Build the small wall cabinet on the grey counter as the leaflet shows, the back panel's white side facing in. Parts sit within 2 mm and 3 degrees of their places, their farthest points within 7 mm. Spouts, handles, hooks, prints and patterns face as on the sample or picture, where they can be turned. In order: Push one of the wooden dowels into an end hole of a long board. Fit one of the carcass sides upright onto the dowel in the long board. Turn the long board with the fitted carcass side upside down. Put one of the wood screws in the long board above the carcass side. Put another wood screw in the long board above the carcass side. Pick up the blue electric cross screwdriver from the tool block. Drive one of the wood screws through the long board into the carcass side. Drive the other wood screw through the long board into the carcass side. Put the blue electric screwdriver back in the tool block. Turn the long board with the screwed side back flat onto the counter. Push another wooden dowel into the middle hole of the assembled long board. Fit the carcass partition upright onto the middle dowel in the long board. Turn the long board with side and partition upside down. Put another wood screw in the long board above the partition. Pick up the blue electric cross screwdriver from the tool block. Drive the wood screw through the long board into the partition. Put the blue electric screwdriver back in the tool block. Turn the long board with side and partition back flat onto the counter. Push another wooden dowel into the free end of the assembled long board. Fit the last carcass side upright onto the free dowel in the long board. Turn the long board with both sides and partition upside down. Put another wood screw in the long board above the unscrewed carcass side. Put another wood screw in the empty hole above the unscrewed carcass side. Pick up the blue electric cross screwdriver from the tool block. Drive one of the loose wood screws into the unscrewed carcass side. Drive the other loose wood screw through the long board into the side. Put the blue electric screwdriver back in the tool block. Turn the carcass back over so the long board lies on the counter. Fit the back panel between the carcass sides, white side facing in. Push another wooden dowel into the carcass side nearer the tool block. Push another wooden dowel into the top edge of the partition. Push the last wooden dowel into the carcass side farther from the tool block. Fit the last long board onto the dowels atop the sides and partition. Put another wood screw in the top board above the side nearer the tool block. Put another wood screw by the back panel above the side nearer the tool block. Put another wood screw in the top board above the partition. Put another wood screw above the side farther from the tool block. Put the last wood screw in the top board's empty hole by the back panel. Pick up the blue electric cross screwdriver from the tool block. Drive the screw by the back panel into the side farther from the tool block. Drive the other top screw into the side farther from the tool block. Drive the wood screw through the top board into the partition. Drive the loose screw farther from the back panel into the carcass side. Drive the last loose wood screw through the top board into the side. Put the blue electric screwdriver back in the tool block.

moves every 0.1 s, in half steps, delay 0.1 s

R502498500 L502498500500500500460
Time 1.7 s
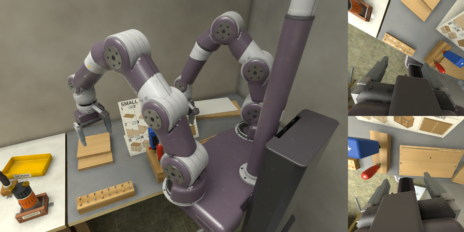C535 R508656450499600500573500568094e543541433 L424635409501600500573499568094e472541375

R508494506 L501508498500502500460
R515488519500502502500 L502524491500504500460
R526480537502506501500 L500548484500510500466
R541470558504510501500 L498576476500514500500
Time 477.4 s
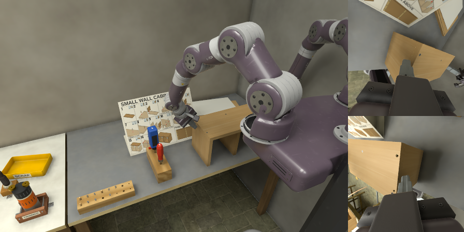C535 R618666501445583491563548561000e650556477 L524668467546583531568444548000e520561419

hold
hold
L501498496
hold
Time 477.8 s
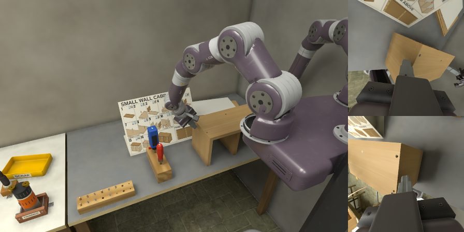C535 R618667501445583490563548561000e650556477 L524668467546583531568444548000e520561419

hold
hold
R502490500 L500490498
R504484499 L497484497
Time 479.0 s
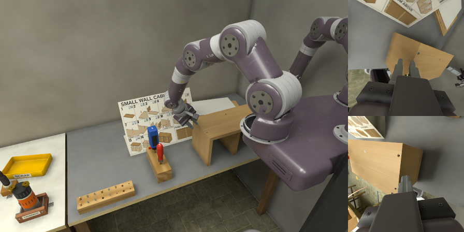C535 R619663501446583491563548561000e651553477 L523664466546583531568445548020e520558418

R541434473494522468500 L474484430496504509500
R551430464493534456500 L468504407495506512500
R557428457495540448500 L464520389493506514500
R555432457497540449500 L460526382492506517500
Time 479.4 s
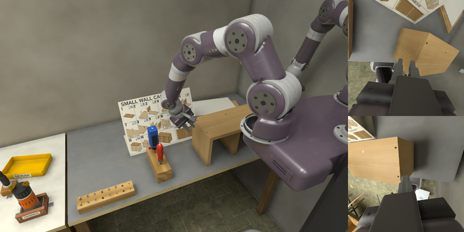C535 R628649496464593495582534546000e649533470 L517661452541586529573450547020e517551411

R548438461499538455500 L458530381490506517500
R536454472501530465500 L449532387490506517500
R525470483502520477500 L437534396490506517500
R513484493 L423538406490508517500
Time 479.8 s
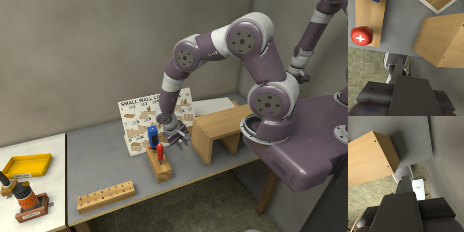C535 R638637488495600500598505521000e644516461 L507668427532592523580461546020e512551399

R505494497499502496500 L411540417490508517500
L404540423488506517500
L399540426488506517500
L394540438488506519500
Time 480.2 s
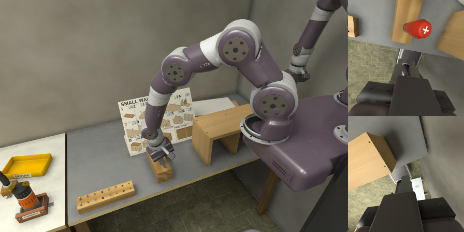C535 R640635487500600500599500517000e643514459 L488676409522596515586473544020e503558390

L390538449488506519500
R502500500 L384536463490508517500
L380534475490508517500
L388530481490506517500
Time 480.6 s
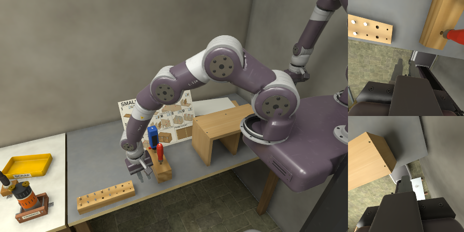C535 R640635487500600500599500517000e643514460 L464685399511599508590487541020e495570385

L403526485491504515500
L427518489493502512500
L455510493494502510500
L478504495
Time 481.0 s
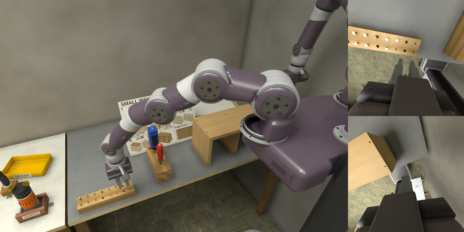C535 R639635487500600500599500517000e643514460 L443691396503600501592497538020e491585384

hold
hold
hold
B502504500
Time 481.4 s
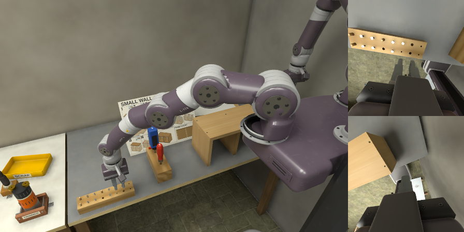C535 R640635487500600500599500517000e643514460 L440691396500600500593500538020e491588384

B508514500
B515525500
B517529500
B514523500
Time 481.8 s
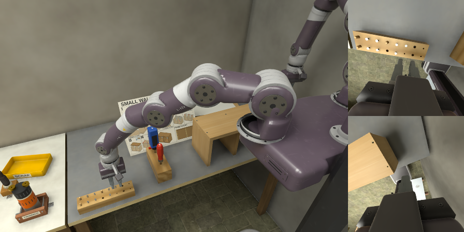C535 R635635488499600500599501517000e637514461 L435690396499600500593500538020e484588385

hold
hold
hold
hold
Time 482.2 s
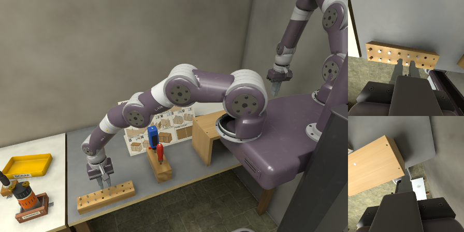C535 R624635490501600500599499517000e630514462 L425693398501600500593499538020e477587386

hold
hold
hold
hold
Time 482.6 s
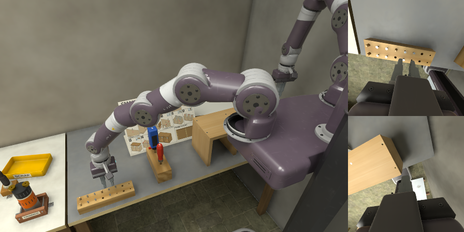C535 R627635489500600500599500517000e630515462 L427691398500600500593500538020e478588386

hold
hold
L507494494
L504496491
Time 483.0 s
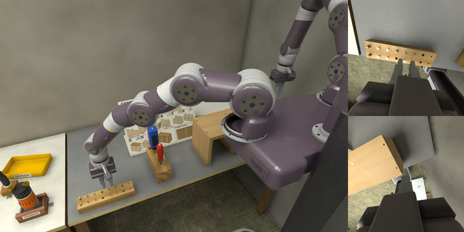C535 R627635489500600500599500517000e630514462 L427691398500600500593500538020e478588386

L502498491500498500500
L502496491
hold
hold
